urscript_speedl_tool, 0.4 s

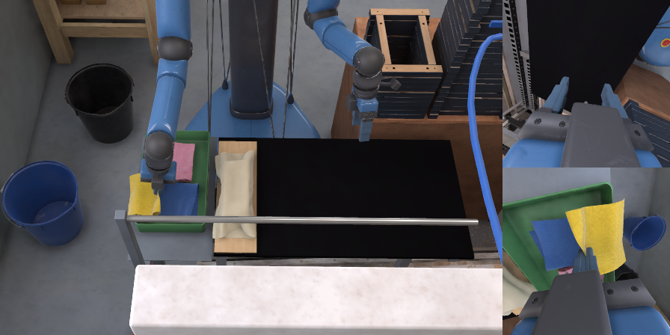R -251 1481 848, -13 99 0, -99 -13 1, 3. L 327 1357 976, 4 96 -28, -12 28 95, 64. Base. Camera 1542, 1 85 53, 100 -1 0

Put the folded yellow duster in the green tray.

speedl(in_tool([-0.001, -0.066, 0.011, -0.17, 0.00, 0.00]), a=5) # right
rq_move(243) # right
speedl(in_tool([0.000, 0.000, 0.000, 0.00, 0.00, 0.00]), a=5) # left
rq_move(82) # left
set_base([0.000, 0.000, 0.000])
